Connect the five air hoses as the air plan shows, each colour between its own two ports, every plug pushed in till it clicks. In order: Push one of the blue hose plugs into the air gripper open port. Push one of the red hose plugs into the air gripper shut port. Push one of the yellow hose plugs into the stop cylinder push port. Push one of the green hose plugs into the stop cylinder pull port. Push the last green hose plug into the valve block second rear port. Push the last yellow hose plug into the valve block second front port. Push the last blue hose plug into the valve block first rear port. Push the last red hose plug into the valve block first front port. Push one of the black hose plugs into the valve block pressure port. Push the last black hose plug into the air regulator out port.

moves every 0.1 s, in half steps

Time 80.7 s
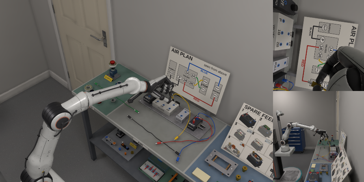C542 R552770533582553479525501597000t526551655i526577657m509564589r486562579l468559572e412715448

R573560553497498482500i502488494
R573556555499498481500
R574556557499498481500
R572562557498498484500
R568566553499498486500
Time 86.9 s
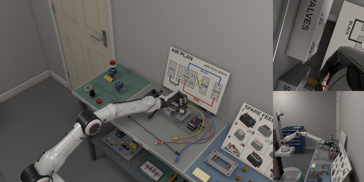C542 R579810551590537478524499597000t525555653i527578655m509562599r486557588l470557580e439751470

R498508494m500500496r500501496l500501497
R497516493i502482490m500500496r500501496l500501497
R497520493t502516492m500500496r500501496l500501497
R499524492m500500496r500501496l500501497
R499526492
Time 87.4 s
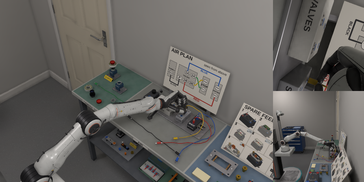C542 R579811551590537478524499597000t524556653i526578656m509562592r486558582l469558574e439751470

R499526492m500501497r499502498l500501498
R500520494
R500512494
R499504496m500501499r500502499
R499496498
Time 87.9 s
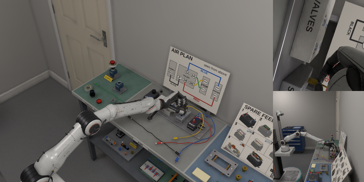C542 R579812551590538478524499597000t525556653i526578656m509563589r486560580l469559573e439751470

R500488500
hold
R499488498
Rt501513494i503485493l500500499
Rt501510495i503488494r499500499
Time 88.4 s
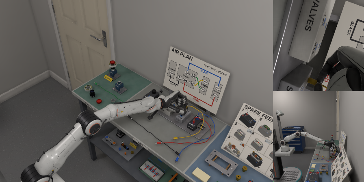C542 R579812551590537478524500597000t525555654i526578656m509564589r486561579l469559572e439751470

Rt501512494i503487493
Rt501514493i502485491l501500500
Rt500515493i501484491l500500501
Rt500508495i498489493m500499504r500499502l501499502
Rt500493501i492503497m500499508r501497509l501498504
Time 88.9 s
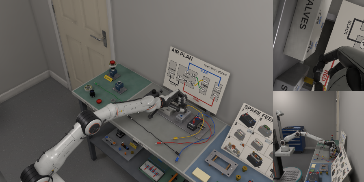C542 R579809551590537478524499597000t525558652i534576657m509563590r485561580l468559572e439751470

Rt500484504i491513499m500499514r500499509l502497510
Rt501484505i496516501m500499513r500498511l501498506
Rt500489501i497512501
Rt500497499i499504501l500500502
hold
